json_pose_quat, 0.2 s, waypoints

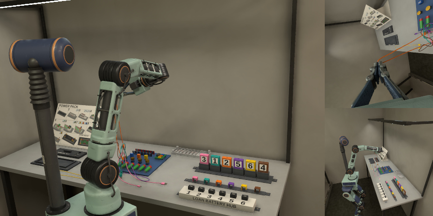R 417 313 1304, -25 87 -43, 9 -42 -90, 1. Base. Camera -633 -887 1644, 73 63 -26, 64 -77 -6
{"arm": {"position": [0.417, 0.313, 1.304], "rotation": [0.528, -0.838, -0.107, 0.085], "gripper": 0.001}, "base": [0.000, 0.000, 0.000]}

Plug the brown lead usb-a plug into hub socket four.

{"arm": {"position": [0.416, 0.313, 1.305], "rotation": [0.525, -0.840, -0.109, 0.086], "gripper": 0.000}}
